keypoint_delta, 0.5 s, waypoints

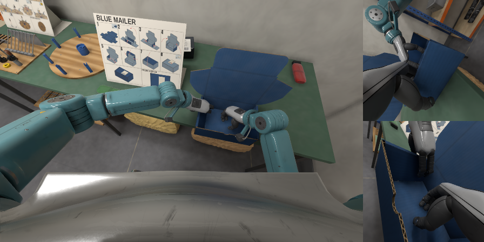R 212 552 270, 0 100 0, -38 0 92, 30, tips 15 25 124, 21 69 125, 4 69 125. L 91 527 332, 18 88 44, -97 9 22, 36, tips 16 -22 124, 21 -75 125, 4 -71 126. Base. Head 0 63. Camera 1369, 0 89 45, 100 0 0

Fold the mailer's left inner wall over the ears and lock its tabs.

R500512501505499488502502496t501500500i500508501m500500500 L482496507543498490500495500t500489498i500511499m501511498 B500500500 E500500
